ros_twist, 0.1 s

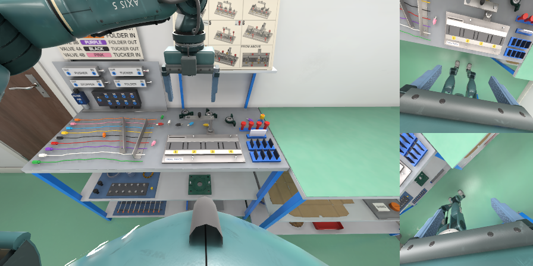R 214 -420 344, 0 0 -100, -43 -90 0, 110. L 470 36 357, 0 0 -100, 0 -100 0, 110. Base. Head 2 44. Camera 111 3 562, 72 2 -70, 3 -100 0

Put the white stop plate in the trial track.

right_twist: {linear: {x: 0.000, y: 0.001, z: -0.131}, angular: {x: 0.00, y: 0.00, z: 0.00}}
right_gripper: {position: 0.110}
left_twist: {linear: {x: 0.000, y: 0.000, z: 0.000}, angular: {x: 0.00, y: 0.00, z: 0.00}}
left_gripper: {position: 0.110}
cmd_vel: {linear: {x: 0.000, y: 0.000}, angular: {z: 0.00}}
head: {pan: 0.00, tilt: 0.00}
